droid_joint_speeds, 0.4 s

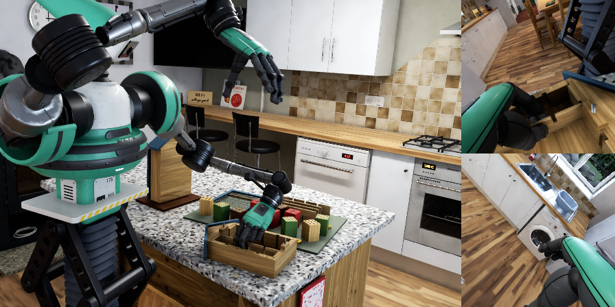R joints 121 22 -78 94 -96 100 -109, 431 7 526, 0 0 -100, 100 0 0, 96, tips 15 -12 123, 21 106 124, 4 106 125, -13 107 122, -28 104 102. L joints 3 48 -10 95 92 -95 -73, 304 279 51, -29 -8 -95, 0 100 -9, 2, tips 16 -38 124, 24 -54 125, 6 -55 125, -10 -43 56, -22 -42 51. Torso joints 405. Base. Camera 797 -815 608, -43 87 -23, 89 45 5

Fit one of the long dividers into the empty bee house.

[0.00, 0.00, 0.00, 0.00, 0.00, 0.00, 0.00, 0.00, 0.000, 0.000, 0.000, 0.000, 0.000, 0.000, 0.000, 0.000, 0.000, 0.000, 0.000, 0.000, 0.000, 0.000, 0.000, -0.08, 0.07, 0.13, 0.17, 0.06, 0.03, 0.21, 0.92, -0.002, 0.018, 0.004, 0.002, -0.016, 0.003, 0.001, -0.016, 0.004, 0.000, 0.000, 0.000, 0.000, 0.000, 0.000, 0.000, 0.000, 0.000, 0.000]
